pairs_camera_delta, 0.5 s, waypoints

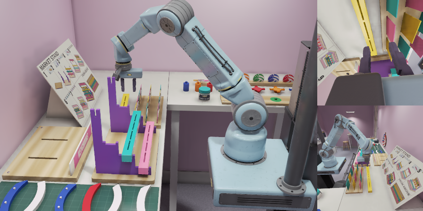R -145 -72 1415, 0 90 43, 100 1 -2, 36. Base. Camera 1498, 0 -90 -44

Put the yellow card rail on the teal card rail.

position x=-29 y=+43 z=+58 rotation rx=+0.0 ry=-0.9 rz=-0.4 | base forward=+0 left=+0 turn_left=+0.0
